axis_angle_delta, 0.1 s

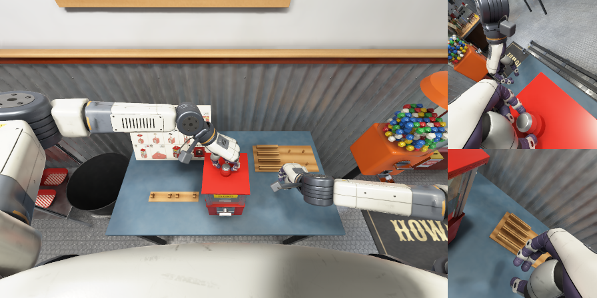R 399 -229 222, 0 0 -100, 100 0 0, 15, tips 15 32 124, 23 62 126, 6 62 126, -10 40 66, -21 39 60. L 411 -6 325, 0 1 -100, 21 98 1, 20, tips 16 -22 124, 15 -72 125, 7 -44 74, -10 -40 66, -21 -39 60. Base. Head 0 56. Camera 121 1 864, 56 0 -83, 0 -100 0

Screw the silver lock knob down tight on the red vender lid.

right position: 0.0 -0.1 0.0; gripper: 1.5; thumb: 0.0 0.0 0.0; index: 0.0 0.0 0.0; middle: 0.0 -0.1 0.0; ring: 0.0 0.0 0.0; little: 0.0 0.0 0.0
left position: -0.2 -0.1 0.0; rotation: -0.02 0.00 1.00 20.0; gripper: 2.0; thumb: 0.0 0.0 0.0; index: 0.0 0.0 0.0; middle: 0.0 0.0 -0.1; ring: 0.0 0.0 -0.1; little: 0.1 0.0 -0.1
base: 0.0 0.0 0.0
head: -0.1 0.0
